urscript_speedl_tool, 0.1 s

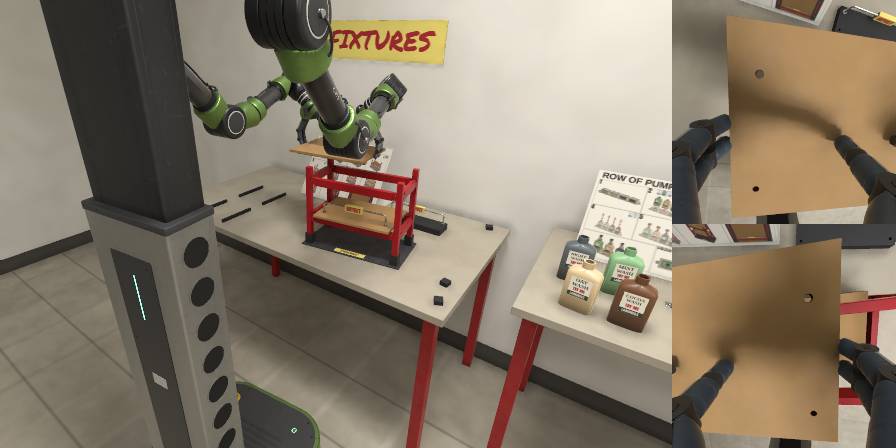R 97 377 1379, -10 99 11, 87 14 -48, 100, tips 0 -59 146, 12 58 147, -12 58 147. L -70 375 1470, 15 99 -2, 86 -14 -48, 99, tips 0 59 145, 12 -58 147, -12 -57 146. Base. Camera 1477, 1 44 90, 100 -1 0

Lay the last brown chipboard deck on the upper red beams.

speedl(in_tool([0.000, 0.005, 0.000, 0.00, 0.00, 0.00]), a=5) # right
rq_move(83) # right
set_thumb([0.000, 0.000, 0.000]) # right
set_index([0.000, 0.000, 0.000]) # right
set_middle([0.000, -0.012, -0.005]) # right
speedl(in_tool([0.000, 0.005, 0.000, 0.00, 0.00, 0.00]), a=5) # left
rq_move(84) # left
set_thumb([0.000, 0.000, 0.000]) # left
set_index([0.000, 0.000, 0.000]) # left
set_middle([0.000, 0.000, 0.000]) # left
set_base([-0.070, -0.226, 0.05])
